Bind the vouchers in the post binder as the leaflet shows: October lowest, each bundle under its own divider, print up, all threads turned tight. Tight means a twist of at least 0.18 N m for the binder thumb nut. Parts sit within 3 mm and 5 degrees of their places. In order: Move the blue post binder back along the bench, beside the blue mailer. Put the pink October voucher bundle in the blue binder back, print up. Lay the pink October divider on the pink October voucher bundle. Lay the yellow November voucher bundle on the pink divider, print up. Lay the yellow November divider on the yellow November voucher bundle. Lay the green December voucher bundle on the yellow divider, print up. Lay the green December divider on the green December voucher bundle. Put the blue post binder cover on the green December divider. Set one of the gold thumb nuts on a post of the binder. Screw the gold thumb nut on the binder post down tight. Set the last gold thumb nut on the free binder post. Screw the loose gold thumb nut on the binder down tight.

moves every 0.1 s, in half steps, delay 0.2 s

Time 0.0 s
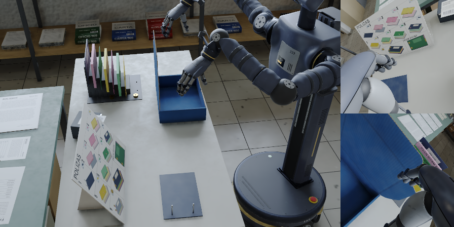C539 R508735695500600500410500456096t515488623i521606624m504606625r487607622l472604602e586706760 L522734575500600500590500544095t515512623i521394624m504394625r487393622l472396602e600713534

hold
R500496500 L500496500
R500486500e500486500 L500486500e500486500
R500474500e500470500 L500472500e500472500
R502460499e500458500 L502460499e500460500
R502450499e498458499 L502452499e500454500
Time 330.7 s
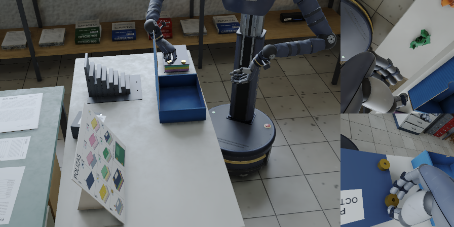C539 R498799734500600500579500438018t514530624i524564625m506562625r490540561l479539555e489722818 L580790677403521508479402502023t515472624i521434625m504434625r488433622l472431609e697751697

R504498499498598501500t504515496m499496498r500501497l500501498e622578557
R504500499499602502500
R504500499499606502500e676616502
R503500497501608502500r499501499l500501499e685618468
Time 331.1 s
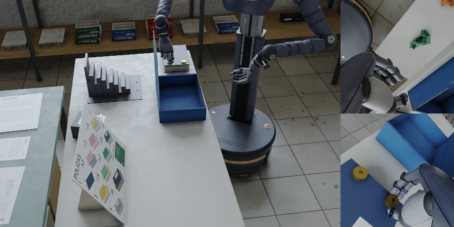C539 R498799735501600500507500400018t514530624i524564625m506561625r490541558l479540553e515734834 L580790677403521508479402502023t515472624i521434625m504434625r488433622l472431609e697751697

R503500495501608502500
R501498496501578502500
R501498496500536500500t505515496r500502499l500501499
hold
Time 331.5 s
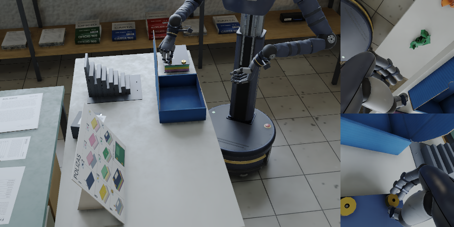C539 R498799735500600500443500418018t513530624i524564625m505561624r490541557l478541552e544752828 L580790677403521508479402502023t515472624i521434625m504434625r488433622l472431609e697751697

hold
R500500500500500500500
hold
hold
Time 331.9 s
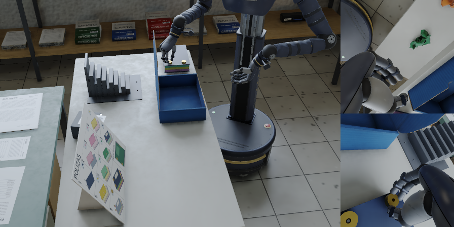C539 R498799735500600500430500428018t515530624i524564625m505561624r490543556l478542551e551756824 L580790677403521508479402502023t515472624i521434625m504434625r488433622l472431609e697751697

hold
hold
R500500500t503514496i499492498m501497499
hold
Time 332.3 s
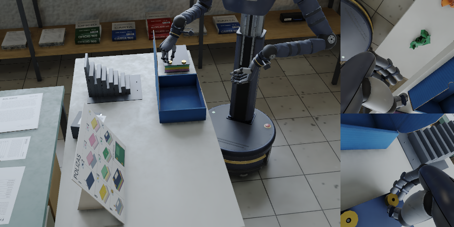C539 R498799735500600500430500428017t515531624i524565625m505561624r490543556l478542551e552756824 L580790677403521508479402502023t515472624i521434625m504434625r488433622l472431609e697751697

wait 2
R501500496501498502500t501509498i499495499m500498500
R500500494501494502500t500501500i500499500m500499500
R501500496500494500500t500499500i500501500m500501500
R503500495500488500500t500498500i500503500m500503500
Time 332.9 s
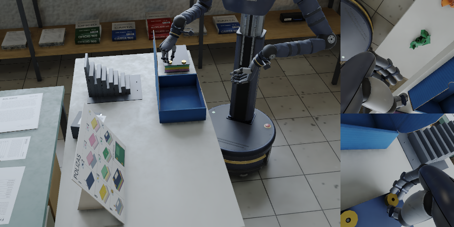C539 R498799735500600500431500428018t515530624i524565625m506561625r490543556l478542551e552756824 L580790677403521508479402502023t515472624i521434625m504434625r488433622l472431609e697751697

R503500495500454500500t500498500i500504500m500505500
R501500498500418500500t501495500i500506500m500507500r500499501l500499501
R498500501500402500500t501495499i500504500m500506500r500499502l501497503
R497500503499400498500r500498506l501498505
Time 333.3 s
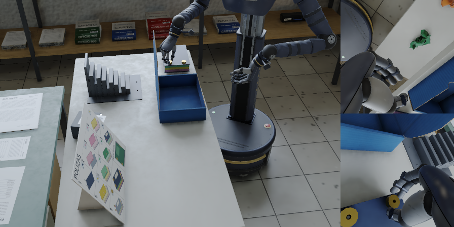C539 R499799734499600500443500418024t514526625i524567625m506564625r490543556l478542551e544752828 L580790676403521508479402502023t515472624i521434625m504434625r488433622l472431609e697751697

R498500501499404498500t500499500r500499504l500499503e319366484
R499498498499408498500r500497504l500501504e352386453
R499498498499408498500r500499505l501499504e394426441
R498498499499406498500l501499504
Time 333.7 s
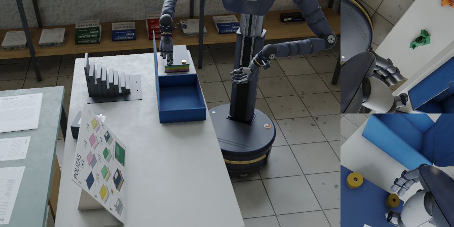C539 R498799734499600500512500401034t515522624i524571626m506570625r490541561l478540555e505727832 L580790677403521508479402502023t515472624i521434625m504434625r488433622l472431609e697751697

R498498501499402498500r500501503
R498498501499398498500
R500498500499394498500t500506500i499494500m500496500
R502498499499392498500
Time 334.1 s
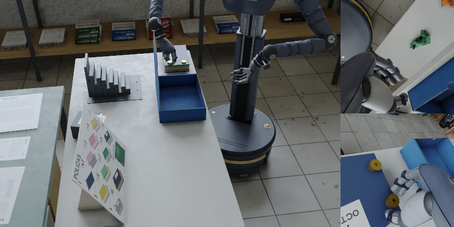C539 R498799734499600500573500431033t515522625i524571626m506570625r490540565l479539559e488718819 L580790676403521508479402502023t515472624i521434625m504434625r488433622l472431609e697751697

R501498498502402499500t500506500i500494500m500496501
R499500498502442499500t500505500i500494500m500496501
Rt500505500i500494500m500495500
R501500502500500500500t499500500i500499500m500494500
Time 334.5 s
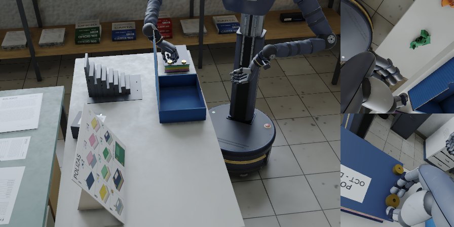C539 R499799734500600499600500506023t515528625i524565626m506566626r490540566l479539559e484728802 L580790676403521508479402502023t515472624i521434625m504434625r488433622l472431609e697751697

R499500502501504502500t499502499i500497499m500498499
R498502501501506502500t500508497i499494498m500497498
R498502501500516500500t502514496i499492498m500495497r500500497l500500498
R500500500500552500500t502517495i498490497m500492497l501500497
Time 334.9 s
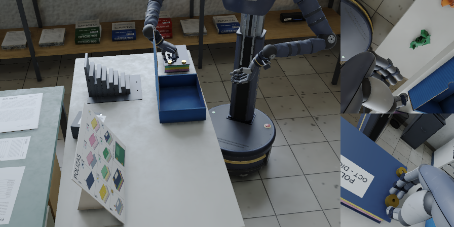C539 R499799734500600499600500507021t515528625i524564626m506563626r490540566l479539559e485728802 L580790677403521508479402502023t515472624i521434625m504434625r488433622l472431609e697751697

R500500500500586500500t502511497i499492498m500494498r500500497
R500500500500604500500r500500497l501501497e512450574
R500500500500606500500t502512497r500500497
R500500500498602501500t503514497i498492498m499494498r500500497l500500498e522456564
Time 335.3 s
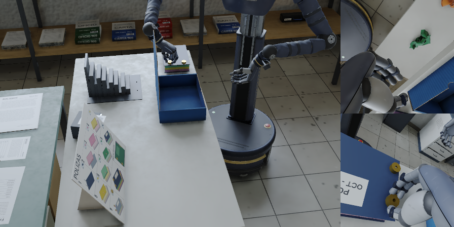C539 R499799734500600500596500472018t515530624i524563626m507563625r490540563l479539557e485723810 L580790676403521508479402502023t515472624i521434625m504434625r488433622l472431609e697751697

R502500499498598501500t503516495i498491497m499493497r500500497l500500498e548496569
R502500499498596501500l500500498e594556574
R500500500498596501500t503516495r500501498l500501498e625592566
R500500500501598502500i498492498m500494498l500501498e652612545
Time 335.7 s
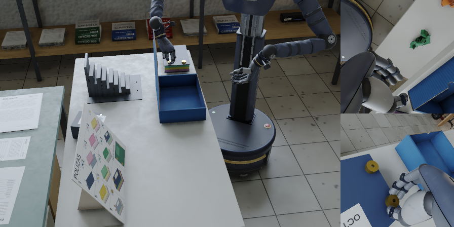C539 R499799734500600500550500414018t515530625i524562626m506562625r490540559l479540554e491716824 L580790676403521508479402502023t515472624i521434625m504434625r488433622l472431609e697751697

R501500498501600502500
R501500498501602502500r499501499l500501499
R499500498501606502500
R499500498502584501500
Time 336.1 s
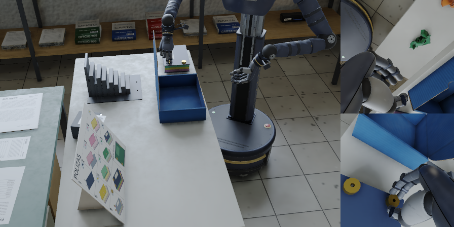C539 R499799734500600499481499402018t515530624i524563626m506563625r491541557l479541552e521738835 L580790677403521508479402502023t515472624i521434625m504434625r488433622l472431609e697751697

R501500498502544501500i498491497r500501499
hold
R499500498t503515496r500501499
Rt504516495
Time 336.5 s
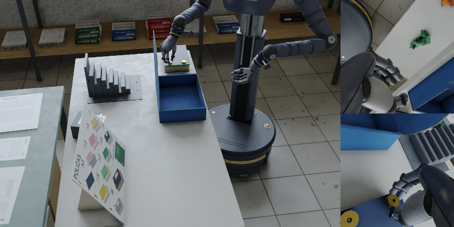C539 R499799734499600500431500428018t515530624i524563626m506562625r490542557l478541551e551755824 L580790676403521508479402502023t515472624i521434625m504434625r488433622l472431609e697751697

R499500498500498500500t502508498i499496499m500497499
R499500498499496498500t499500500i500499500m500501500
R500500500499496498500t499499500i500502500m500502500
R502500499500496500500t500498500i500503500m500503500
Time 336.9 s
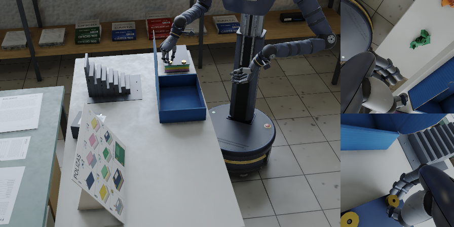C539 R498799734499600500431499428018t516529624i524562626m506562625r490543556l478541551e551756824 L580790677403521508479402502023t515472624i521434625m504434625r488433622l472431609e697751697

R502500499500474500500t500497500i500504500m500504500
R500500500500434500500t500494500i500508500m500507500r500499502l500499502
R498502501502406499500t500496500i500506500r500497503l501497503e332402560
R498502501501400498500t500498500r500498506l500498505
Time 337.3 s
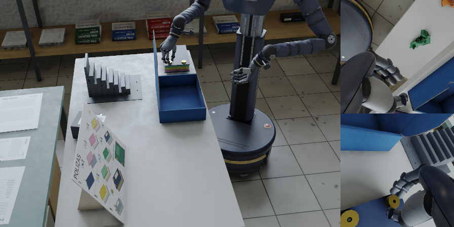C539 R499799734500600500443500418026t515526625i524566626m506566625r490543556l478541551e539749830 L580790676403521508479402502023t515472624i521434625m504434625r488433622l472431609e697751697

R498500501499402498500r500499504l500499503e316370502
R500498500499406498500l500500502e336376469
R502498499499408498500r500500502l501500502e373406447
R499498498499406498500r500500502
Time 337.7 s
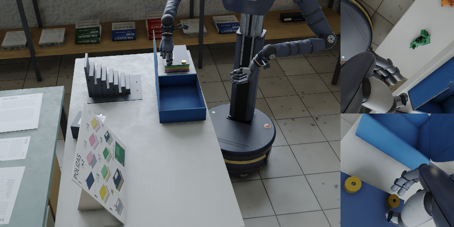C539 R499799734499600501503501400034t515522625i524571626m506571625r490540561l478539556e510730833 L580790677403521508479402502023t515472624i521434625m504434625r488433622l472431609e697751697

R498498499499400498500r500500502e442490434
R498498501499396498500r500500502l500500502
R500498500499392498500t500503500i500496500m500498500r500500503l500500502
R500498500499392498500t500506500i500493500m500495500r500500502
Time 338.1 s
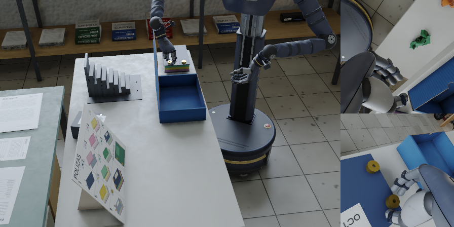C539 R499799734499600501567501426034t515522625i524571626m506571625r490540564l479539557e489718821 L580790676403521508479402502023t515472624i521434625m504434625r488433622l472431609e697751697

R500498500501392498500t500506500i500493500m500495500
R500500500502424499500t500506500i500492499m500495500
R499500498t500505500i500493499m500495500
Rt500500499i500497499m500495500
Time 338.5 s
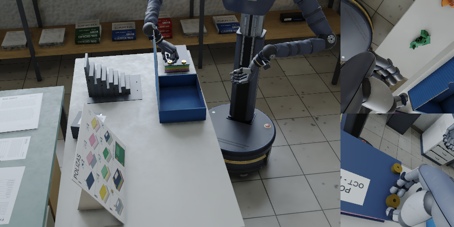C539 R499799734500600499600500495024t515527625i524565626m506567625r490540566l479539559e485727805 L580790676403521508479402502023t515472624i521434625m504434625r488433622l472431609e697751697

R501500502500504500500t500503499i499497499m500499499
R500500500t501509498i499495499m500498499r500500499
R498500501502506499500t501514497i499493498m500496498r500500497l501500497
R500500500500536500500
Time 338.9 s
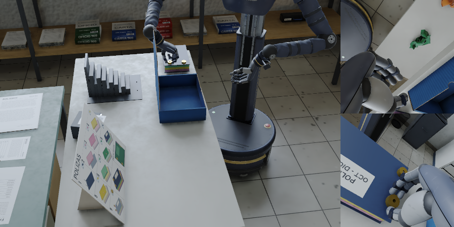C539 R499799734500600500600500507021t515528625i524563626m506564625r490540566l479539559e485728802 L580790677403521508479402502023t515472624i521434625m504434625r488433622l472431609e697751697

R500500500500576500500t501511497i498493498m500495498r500500497
R502500499500600500500t502511497r500500497l501500497
R500500500498606501500e517450574
R500498500498604501500t502513497i499492498m499494498r500500497
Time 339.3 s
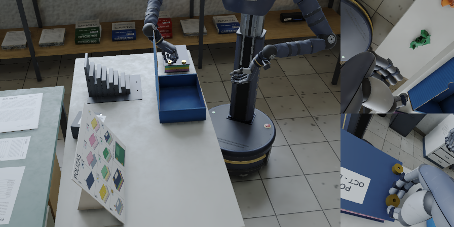C539 R499799734500600501598500479019t514530625i525563626m506564625r490540563l479539557e485725808 L580790676403521508479402502023t515472624i521434625m504434625r488433622l472431609e697751697

R500500500500598500500t502515496r500500497l500500498e525466559
R501500498500592500500i498491497m500493497e555514563
R501498498498588501500r500501498l500501498e603572569
R502498499499588502500t503516495e635602559
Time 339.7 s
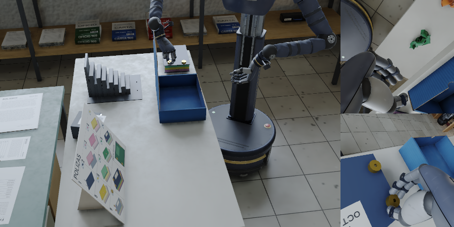C539 R499799734500600501557501418018t515530625i525563626m506564625r490540560l479539554e489715822 L580790677403521508479402502023t515472624i521434625m504434625r488433622l472431609e697751697

R500500500501594502500r500501498
R499500498501600502500e679626504
R501500498501604502500r499501499l500501499
R501500498501604502500
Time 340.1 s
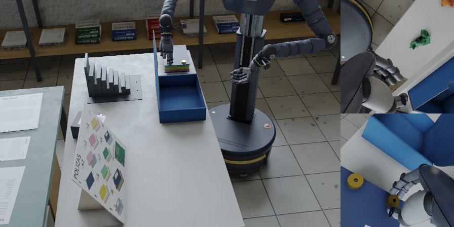C539 R499799734501600500494500400018t515530624i524563626m507563625r491541557l479540552e514733834 L580790677403521508479402502023t515472624i521434625m504434625r488433622l472431609e697751697

R501498498501572502500
R501498498502530499500t501515496r500502499l500501500
R499500498502506499500t501513496m499494498
Rt501511497i499493498m499496498
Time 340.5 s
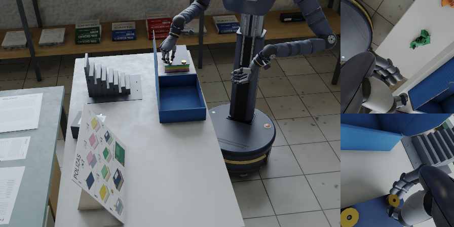C539 R499799734500600499433500426018t516530624i524563626m507563625r490541557l479541551e550755825 L580790676403521508479402502023t515472624i521434625m504434625r488433622l472431609e697751697

Rt501509498i499494499m500497499
Rt500504499i500497499m500499499
R499500498501498502500t500499500i499500500m501500500
R500500500501496502500t500498500i500502500m500502500
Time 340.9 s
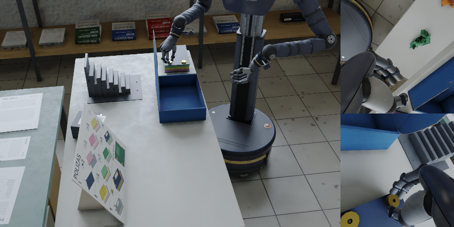C539 R499799734500600500431500428019t515529625i524563626m506563625r490543556l478542551e551756824 L580790677403521508479402502023t515472624i521434625m504434625r488433622l472431609e697751697

R502500501500492500500t500498500i500504500m500503500
R502500499500462500500t500497500i500504500m500505500
R500500500500424500500t500495499i500506499m500506500r500500503l501498502
R498502501499402498500t500496500r500498506l500499503e342408553
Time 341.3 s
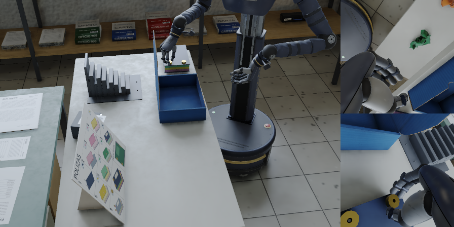C539 R499799734499600500433500426023t515527625i524565626m506565625r490543556l478542551e550755825 L580790676403521508479402502023t515472624i521434625m504434625r488433622l472431609e697751697

R498502501499396498500t500498500i500503500r500499504l500498506e336398525
R498498501499396498500r500498505e329386496
R500498500499396498500r500499505l500500502e341392465
R499498498499396498500r500498503l501500502e376424444
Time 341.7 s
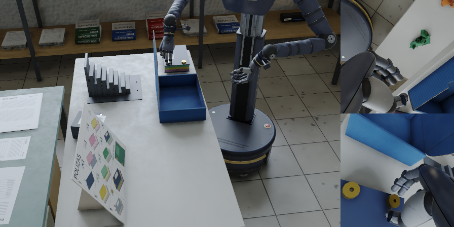C539 R499800734499600500491500400034t515522624i524571625m506571625r490542561l478540554e520738834 L580790677403521508479402502023t515472624i521434625m504434625r488433622l472431609e697751697

R498498499499394498500r500500502
R498498499499392498500r500500501l501499502
R500498500499392498500
R500498500499392498500t500506500i500494500m500496500r500500501l500500501
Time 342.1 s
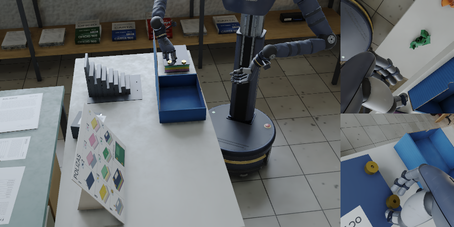C539 R499800734499600500563501422034t515522625i524571626m506571625r490540565l479539558e493722823 L580790676403521508479402502023t515472624i521434625m504434625r488433622l472431609e697751697

R500498500499390498500
R500498500502416499500i500494500m500496501
R499498498502460499500t500505500i500494500m500496501
R500500500502492499500t500505500i500494500m500495500
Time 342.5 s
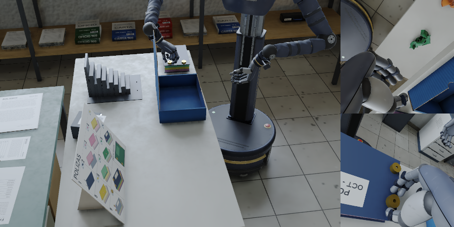C539 R499799734500600499600500499025t515527625i524566626m506568625r490540566l479539559e485729804 L580790676403521508479402502023t515472624i521434625m504434625r488433622l472431609e697751697

R501500502500504500500t499500500i499498500m500494500
R501500502500506500500t500502499i499496499m500498499
R500500500500504500500t501509497i499494498m500497498r500500499l500500499
R500502500500528500500t501514497i499493498m500496498r500500497l500500497
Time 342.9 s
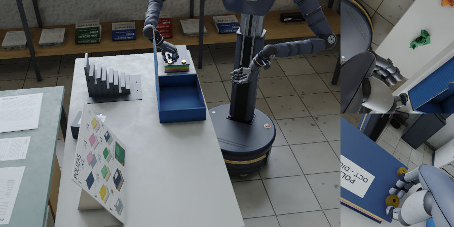C539 R499799734500600500600500507021t515528625i524563626m506564626r490540566l479539559e485729803 L580790677403521508479402502023t515472624i521434625m504434625r488433622l472431609e697751697

R500500500500568500500t501513497l501500497e510476551
R500500500500596500500r500500497
R502500499498606501500t502513497i499492498m500495498r500500497l501501498
R502500499499608502500t503514496m500494498r500500497l501500498e532466578
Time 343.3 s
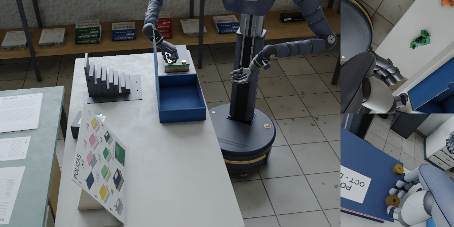C539 R499799734500600500598500482019t514530625i524563626m506564625r490540564l479539557e486727808 L580790676403521508479402502023t515472624i521434625m504434625r488433622l472431609e697751697

R502500499500606500500t504516495i498491497m499493497r500500497l500500498
R502500499498604501500i498492497r500500497l500500498e581528572
R502500499498602501500l500500498e614568565
R500500500499602502500r500501497l500501498e644598548
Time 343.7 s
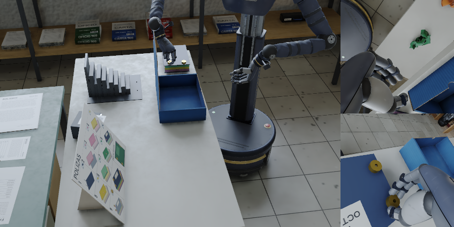C539 R499799734500600500557500418018t514530624i525562626m506563625r490540561l479539555e492720824 L580790677403521508479402502023t515472624i521434625m504434625r488433622l472431609e697751697

R499500498501602502500
R499500498501606502500
R499500498501608502500t504515496r499501499l500501499
R499500498501594502500e659590426
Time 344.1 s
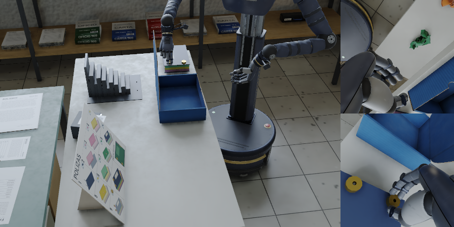C539 R499799734500600500486500401018t514530624i524562626m505563625r491541557l479540552e520738834 L580790677403521508479402502023t515472624i521434625m504434625r488433622l472431609e697751697

R501500498502552501500
R499500498502516501500i498490497r500502499
R500500500
hold
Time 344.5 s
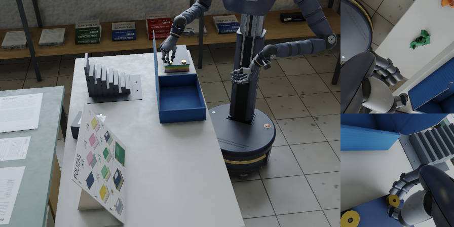C539 R499799734500600500431499428018t515530624i524563626m505563625r490541557l478541551e551756824 L580790676403521508479402502023t515472624i521434625m504434625r488433622l472431609e697751697

Rt501509498i499494499m500497499
R500500500502498499500t500501500i500499500m500499500r500499500
R500500500499496498500t500499500i500501500m500501500
R500500500499494498500t500498500i500502500m500502500
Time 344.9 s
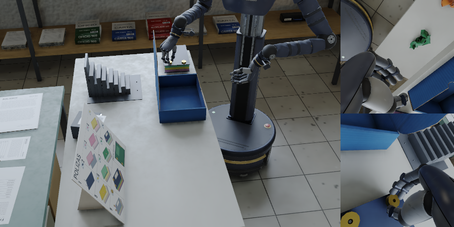C539 R499799734499600500430499428018t515530624i524563626m505563625r490543556l478541551e552756824 L580790676403521508479402502023t515472624i521434625m504434625r488433622l472431609e697751697

R500502500500480500500t500497500i500504500m500504500
R500502500500442500500t500494500i500507500m500507500r500500502l500499501
R500500500500410500500r500499502l501498503
R498500501500400500500t500497499i499504499m501503500r500499505l500498505
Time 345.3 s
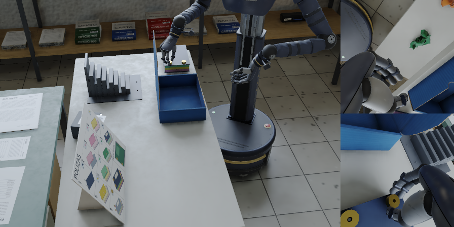C539 R499799734500600500436500423023t515527625i525565626m505565625r490542556l478541551e548754826 L580790676403521508479402502023t515472624i521434625m504434625r488433622l472431609e697751697

R498500501499402498500e314370507
R500498500499404498500
R501498498499408498500r500500502l501500502e360392447
R499498498499408498500r500500502e405438437
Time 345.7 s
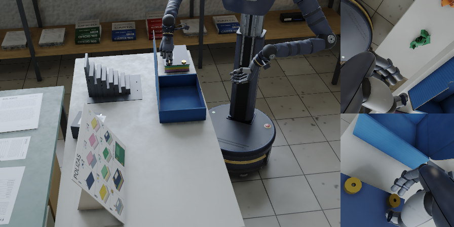C539 R499800735499600501499501400033t515523624i524571625m506571625r490541561l478539555e511731834 L580790677403521508479402502023t515472624i521434625m504434625r488433622l472431609e697751697

R498498499499404498500r500500502l501500502
R498498501499400498500r500500502l500500502
R500498500499396498500r500500502
R501498498499392498500t500504500i500496500m500495500r500499502
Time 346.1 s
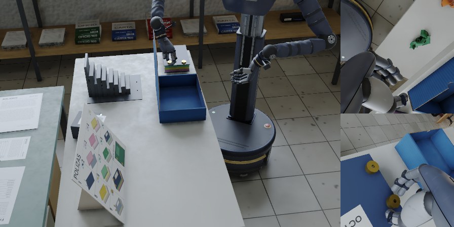C539 R499800734499600501563501422033t515523624i524571625m506570625r490541563l479539558e489716821 L580790676403521508479402502023t515472624i521434625m504434625r488433622l472431609e697751697

R501498498499390498500l500500501
R499498498502412499500i500496500m500495500
R500498500502456499500t500503500i500496500m500495500
Ri500496500m500495500
